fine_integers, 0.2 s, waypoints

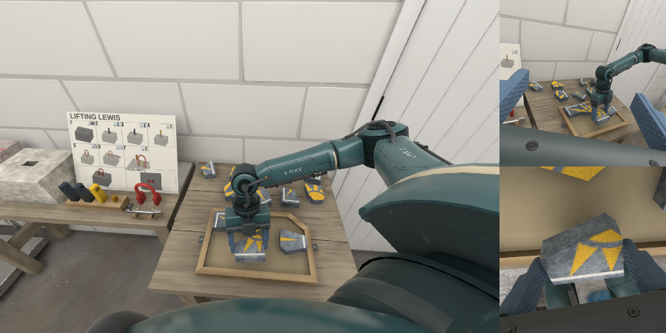R 326 -182 842, -28 12 -95, -42 -91 1, 79. L 344 265 1223, 36 -93 -9, -93 -37 4, 110. Base. Head -32 42. Camera 101 -44 1375, 63 -39 -67, -53 -85 0
32618,-18231,84209,-29749,6584,4633,7903,34384,26486,122326,15684,-10280,14010,11000,0,0,0,-5566,7330

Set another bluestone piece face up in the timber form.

32677,-17006,84009,-29361,7719,4576,6906,34359,26487,122329,15679,-10279,14013,11000,-2,0,0,-5537,7325
